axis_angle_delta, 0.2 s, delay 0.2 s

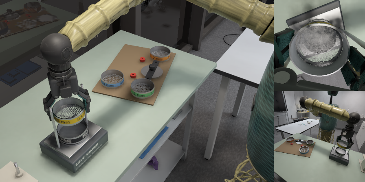R 742 202 182, -1 0 -100, -75 -66 1, 101. Base. Camera 274 795 860, 28 -72 -64, -93 -37 1

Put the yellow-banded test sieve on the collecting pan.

position: -0.1 0.1 -5.2; rotation: -0.26 -0.97 -0.01 0.4; gripper: 9.3
base: 0.0 0.0 0.0
